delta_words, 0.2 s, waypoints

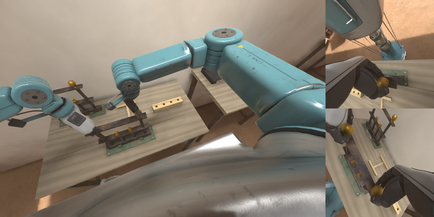R -117 428 253, 31 91 -27, -59 41 70, 26, tips 15 23 124, 21 64 125, 4 65 125. L -309 427 175, -34 91 23, -83 -40 39, 26, tips 15 -23 124, 21 -64 126, 4 -64 125. Base. Head -21 57. Camera 728, 0 84 54, 100 0 0

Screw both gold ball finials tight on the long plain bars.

R right 1 away 1 cw 29 close 15t502511498i499491497m500497499 L left 2 away 1 cw 29 close 15t500489498i499509497m500502499 B500500500 E500500
